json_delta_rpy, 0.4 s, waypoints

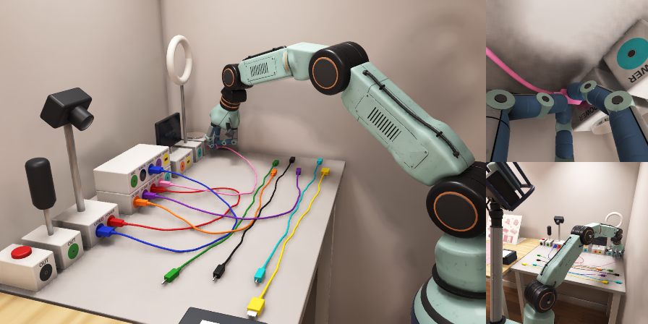R 647 -355 33, 40 -21 -89, 92 6 39, 5, tips 0 -8 133, 12 2 146, -10 1 145. Base. Camera 149 843 446, 30 -89 -35, -95 -32 -2

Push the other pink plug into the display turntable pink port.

{"arm": {"position": {"x": 8.4, "y": -0.5, "z": -0.6}, "rotation": {"roll": -0.1, "pitch": -0.4, "yaw": 0.0}, "grip": 0.00, "thumb": {"thumb_x": 0.0, "thumb_y": 4.0, "thumb_z": -0.7}, "index": {"index_x": -19.0, "index_y": -4.3, "index_z": -11.0}, "middle": {"middle_x": 16.9, "middle_y": -4.3, "middle_z": -9.9}}, "base": {"forward": 0.2, "left": 0.0, "turn_left": 0.0}}
